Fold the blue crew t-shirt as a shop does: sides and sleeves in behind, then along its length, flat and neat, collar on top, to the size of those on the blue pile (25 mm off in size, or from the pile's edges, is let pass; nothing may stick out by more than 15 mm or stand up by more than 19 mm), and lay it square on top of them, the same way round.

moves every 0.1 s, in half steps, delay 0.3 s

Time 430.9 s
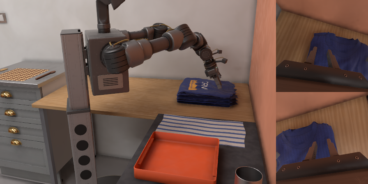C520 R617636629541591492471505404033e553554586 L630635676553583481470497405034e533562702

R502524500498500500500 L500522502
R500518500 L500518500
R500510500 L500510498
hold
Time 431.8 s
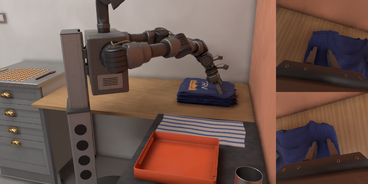C520 R619644629541590490471502404033e551566592 L632644676555582482471499404034e534569699

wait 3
R502504498 L502504498
R504504498 L504504498
R506504497 L506504497
R506504497 L508504497
R506504497 L508504497
R506504499 L506504497
R508504497 L506504497
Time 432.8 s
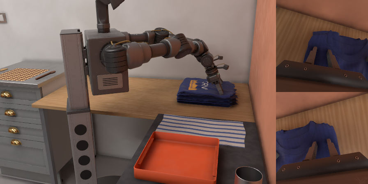C520 R619644629541590490471502404033e550566592 L632644676555582482471499404034e535569697

L506504497
R506504497 L508504497
R508504497
L504504498
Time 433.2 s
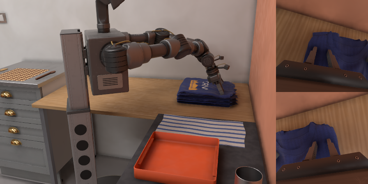C520 R620644629541590490471502404033e550567593 L633644675555582482471499404034e535570696

hold
L502504498
hold
hold
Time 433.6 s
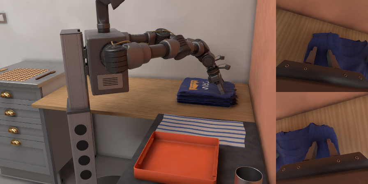C520 R621644629541591490471502404033e549568594 L634644675555582482471499404034e536570694

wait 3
R506504497 L504504498500500500500
R508502497502500500500 L506502497500500498500
R510502497504500498500 L508502497
R513500495506500499500 L511502495
R515500496506500499500 L513500495498500498500
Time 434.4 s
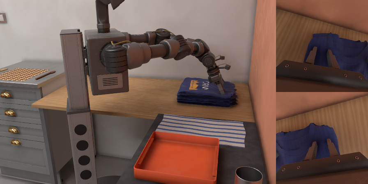C520 R621644628541591490471502404033e549568594 L635644675555582482471499404034e536570694

R515498494504500498500 L513498493
R515500496504500498500 L515498496498500496500
R512498497 L515498496
R508500497
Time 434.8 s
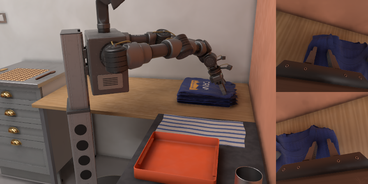C520 R623644628542591493471506404033e552567590 L637644674556581482471499404034e537571692

hold
hold
hold
R506500499502500498500 L506500497500500498500
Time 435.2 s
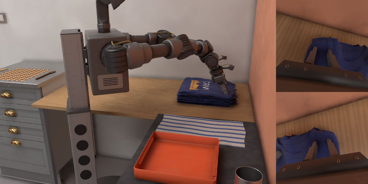C520 R625644627542591495471508405033e553567589 L639643674557580482471499404034e538572690

R512500497 L513500495498500496500
R517500496502500498500 L515502494498500496500
R514502498502500498500 L513500493498500496500
R514500498 L513500495
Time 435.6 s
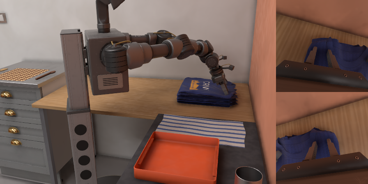C520 R626643627543590495471509405033e553567589 L639643673558579482471499404034e538572689

R516500498502500500500 L515500496498500496500
R516500498504500500500 L515500494
R514500498 L515498496
R513496495502500498500 L513498493500500496500
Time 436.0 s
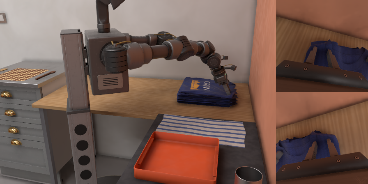C520 R629643626543590496471510405033e553568589 L642643672560578481471499404034e538574686

R511494495 L511496495498500496500
R511486495502500498500 L508488499
R506480501 L506480499
R502472498502500498500 L502472500
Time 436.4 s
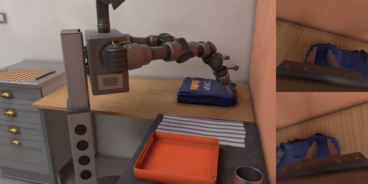C520 R632643626543590498471512405033e551571591 L645643671562576481471499404034e539576681

R494468499 L496466502
R490462499504500498500 L489462505498500502500
R486464502504500500500 L488464503496500503500
R490476501 L492478503498500504500
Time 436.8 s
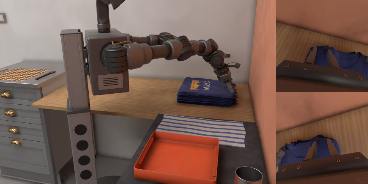C520 R633638625544590499471514405033e554566588 L646638671562576480471499404034e539573682

R494492501502500500500
hold
L500500500
hold
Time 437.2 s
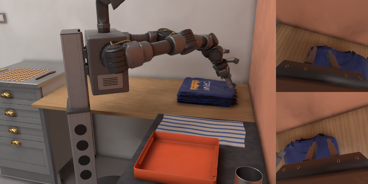C520 R631633626545590501471515405033e556560583 L644633672561576479471496404034e539569686

hold
hold
hold
R496498500 L496496503500500502500
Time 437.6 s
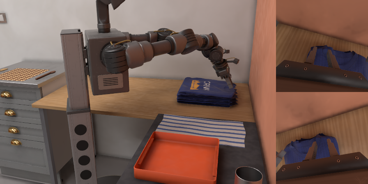C520 R631633626545589502471516406033e557559582 L644633672561577479471496404034e539569686

R488492503 L489490505
R479486504 L483484508500500504500
R475480505502500498500 L475482507500500504500
R467478506 L469478510499500506500
